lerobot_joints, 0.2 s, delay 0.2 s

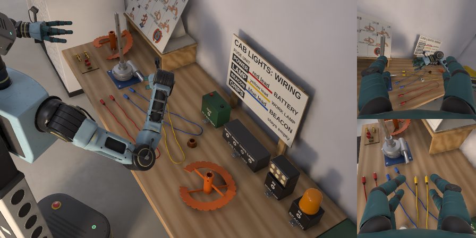R joints 24 38 -8 104 65 -75 66, 576 -231 141, 54 51 -67, 69 -73 1, 48, tips 19 -28 132, 19 36 136, -19 37 136, -19 -36 136. L joints 18 50 -2 140 -97 45 -77, 436 89 361, 53 -84 -7, -79 -53 31, 112, tips 19 66 131, 19 -66 131, -19 -66 131, -19 66 131. Torso joints 616. Base. Camera -453 -914 1180, 61 34 -72, 50 -87 1
{"right_j1.pos": 24.4, "right_j2.pos": 38.3, "right_j3.pos": -7.9, "right_j4.pos": 103.8, "right_j5.pos": 64.8, "right_j6.pos": -75.4, "right_j7.pos": 66.2, "right_grip.pos": 43, "right_thumb_x.pos": 18.6, "right_thumb_y.pos": -28.2, "right_thumb_z.pos": 131.8, "right_index_x.pos": 18.6, "right_index_y.pos": 36.0, "right_index_z.pos": 136.5, "right_middle_x.pos": -18.6, "right_middle_y.pos": 36.7, "right_middle_z.pos": 136.4, "right_ring_x.pos": -18.6, "right_ring_y.pos": -36.0, "right_ring_z.pos": 136.5, "left_j1.pos": 17.9, "left_j2.pos": 49.6, "left_j3.pos": -2.0, "left_j4.pos": 140.5, "left_j5.pos": -96.6, "left_j6.pos": 45.1, "left_j7.pos": -77.0, "left_grip.pos": 100, "left_thumb_x.pos": 18.6, "left_thumb_y.pos": 66.1, "left_thumb_z.pos": 131.0, "left_index_x.pos": 18.6, "left_index_y.pos": -66.2, "left_index_z.pos": 131.0, "left_middle_x.pos": -18.6, "left_middle_y.pos": -66.2, "left_middle_z.pos": 131.0, "left_ring_x.pos": -18.6, "left_ring_y.pos": 66.2, "left_ring_z.pos": 131.0, "t1.pos": 616.1, "forward.pos": 0.0, "left.pos": 0.0, "turn_left.pos": 0.0}

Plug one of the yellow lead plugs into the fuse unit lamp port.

{"right_j1.pos": 24.3, "right_j2.pos": 38.3, "right_j3.pos": -7.8, "right_j4.pos": 103.8, "right_j5.pos": 64.8, "right_j6.pos": -75.3, "right_j7.pos": 66.1, "right_grip.pos": 34, "right_thumb_x.pos": 18.6, "right_thumb_y.pos": -27.1, "right_thumb_z.pos": 131.4, "right_index_x.pos": 18.6, "right_index_y.pos": 25.8, "right_index_z.pos": 133.7, "right_middle_x.pos": -18.6, "right_middle_y.pos": 26.1, "right_middle_z.pos": 133.6, "right_ring_x.pos": -18.6, "right_ring_y.pos": -25.9, "right_ring_z.pos": 133.7, "left_j1.pos": 17.8, "left_j2.pos": 49.6, "left_j3.pos": -2.0, "left_j4.pos": 140.5, "left_j5.pos": -96.6, "left_j6.pos": 45.1, "left_j7.pos": -77.0, "left_grip.pos": 100, "left_thumb_x.pos": 18.6, "left_thumb_y.pos": 66.1, "left_thumb_z.pos": 131.0, "left_index_x.pos": 18.6, "left_index_y.pos": -66.2, "left_index_z.pos": 131.0, "left_middle_x.pos": -18.6, "left_middle_y.pos": -66.2, "left_middle_z.pos": 131.0, "left_ring_x.pos": -18.6, "left_ring_y.pos": 66.2, "left_ring_z.pos": 131.0, "t1.pos": 616.1, "forward.pos": 0.0, "left.pos": 0.0, "turn_left.pos": 0.0}
